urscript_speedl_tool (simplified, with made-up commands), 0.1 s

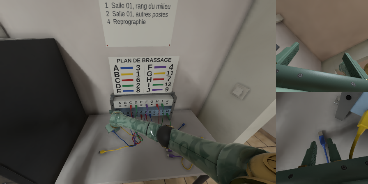R -189 604 443, -32 89 32, 72 0 69, 27. L -390 166 -78, 13 -99 6, 78 6 -63, 110. Base. Head -25 32. Camera 1467, 0 53 85, 100 0 0

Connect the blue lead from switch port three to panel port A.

right: speedl(in_tool([-0.004, -0.003, 0.015, 0.00, 0.00, 0.00]), a=5)
right: rq_move(199)
left: speedl(in_tool([0.000, 0.000, 0.000, 0.00, 0.00, 0.00]), a=5)
left: rq_move(0)
set_base([0.000, 0.000, 0.00])
set_head([0.00, 0.00])
